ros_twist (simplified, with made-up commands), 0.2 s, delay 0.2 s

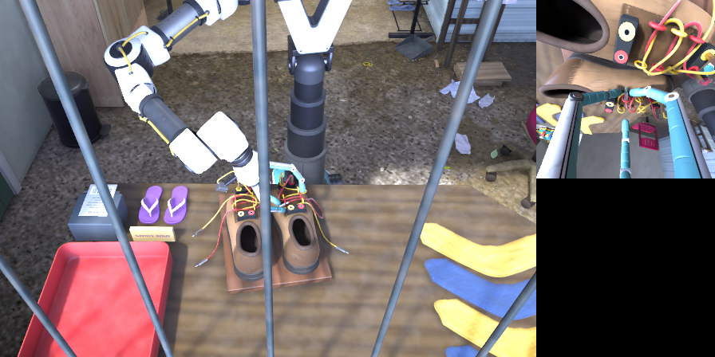R 516 -177 917, -3 46 -89, -97 21 14, 48, tips 0 -16 199, 14 8 199, -52 30 200. Base. Camera 1298 -305 1835, -69 8 -72, 14 99 -2

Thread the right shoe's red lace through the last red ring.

twist: {linear: {x: 0.000, y: 0.000, z: 0.000}, angular: {x: 0.00, y: 0.00, z: 0.00}}
gripper: {position: 0.042}
thumb: {thumb_x: 0.000, thumb_y: 0.037, thumb_z: 0.001}
index: {index_x: -0.029, index_y: -0.015, index_z: 0.005}
middle: {middle_x: 0.000, middle_y: 0.000, middle_z: 0.000}
cmd_vel: {linear: {x: 0.000, y: 0.000}, angular: {z: 0.00}}
